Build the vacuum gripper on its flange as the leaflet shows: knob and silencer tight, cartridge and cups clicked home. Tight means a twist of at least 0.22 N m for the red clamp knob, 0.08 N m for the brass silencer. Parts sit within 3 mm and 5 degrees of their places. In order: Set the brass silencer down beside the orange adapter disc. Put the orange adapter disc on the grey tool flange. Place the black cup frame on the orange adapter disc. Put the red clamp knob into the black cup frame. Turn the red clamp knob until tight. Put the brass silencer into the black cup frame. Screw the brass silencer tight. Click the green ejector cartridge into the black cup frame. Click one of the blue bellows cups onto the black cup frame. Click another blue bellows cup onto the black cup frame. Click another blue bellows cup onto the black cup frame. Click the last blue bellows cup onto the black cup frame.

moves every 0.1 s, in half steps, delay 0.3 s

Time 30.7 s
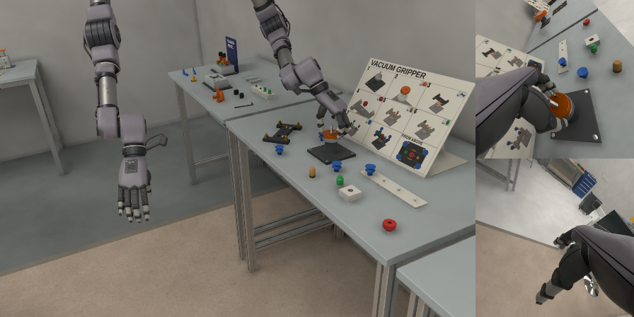C527 R424649477500600500504500400096t515488623i526605624m505606625r484606622l460602603e396546556 L571638552499600500429499570060t515490624i524416625m505416625r488457556l472460551e535564645

L477458531487494486500l500500503
L457474555477490475500
L442488574470488470500
L426500592470488470500r500500501
L420506602475486474500
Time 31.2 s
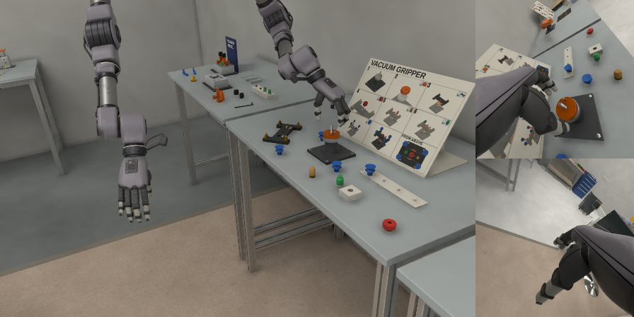C527 R425649477500600500504500400096t515488623i526605624m505606625r484606622l460602603e396546556 L568627556505600494427508568070t515496624i524411625m505411625r489460565l473462559e535560656

L418518603484486485500
L420528602493484494500
L426540597503484505500
L431554592509486514500
L444564575513490523500
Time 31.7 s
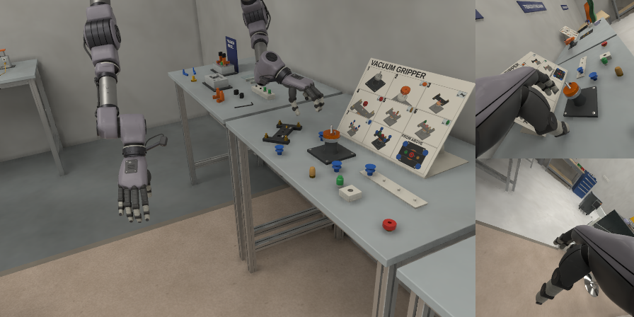C527 R424649477500600500504500400096t515488623i526605624m505606625r484606622l460602603e396546556 L551627579528593477424536554070t515496624i524411625m505411625r489460566l473462559e512555677

L460568556518490529500
L479560532522494532500
L491548513521498530500
L498534505515500522500
L500520500509500514500
